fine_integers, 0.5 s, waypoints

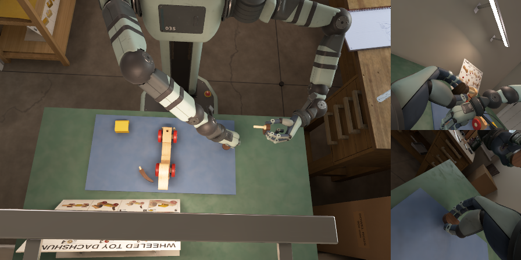R 443 194 36, -2 2 -100, 16 99 2, 21, tips 13 22 105, 20 55 105, 5 56 105, -8 34 51. L 449 300 211, -5 -100 1, -100 5 -2, 21, tips 13 -21 104, 20 -54 105, 5 -56 105, -8 -36 46. Base. Camera 752 6 1065, -32 6 -95, -1 100 6
44311,19424,3596,-2550,-31071,-297,2078,1304,2177,10453,1978,5470,10518,472,5559,10531,-818,3418,5108,44943,30021,21077,11572,-12412,11856,2109,1284,-2123,10433,2010,-5394,10545,511,-5589,10513,-835,-3600,4643,0,0,0

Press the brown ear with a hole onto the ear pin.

42256,12251,6120,-6724,-27493,-3952,579,1367,3582,10079,1879,4775,10318,445,4714,10237,-817,3416,4849,48881,21844,18499,11647,-12321,11863,662,1386,-3575,10085,1907,-4656,10341,454,-4851,10301,-833,-3603,4635,7,-6,-4
